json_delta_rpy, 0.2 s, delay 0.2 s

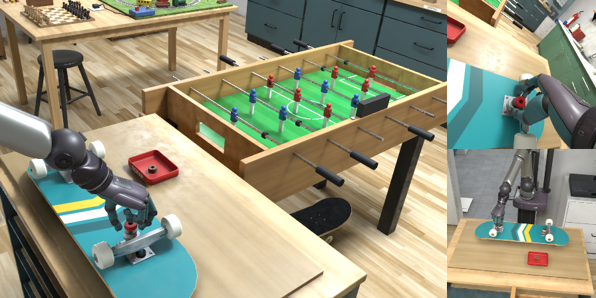R 498 -134 113, -1 1 -100, 96 -28 -1, 31, tips 15 24 124, 24 70 126, 7 70 126, -10 40 66, -22 39 59. Camera 196 -854 774, 51 69 -52, 82 -57 6

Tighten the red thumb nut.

{"arm": {"position": {"x": 0.4, "y": 1.0, "z": 0.8}, "rotation": {"roll": 0.1, "pitch": -0.2, "yaw": 17.1}}}
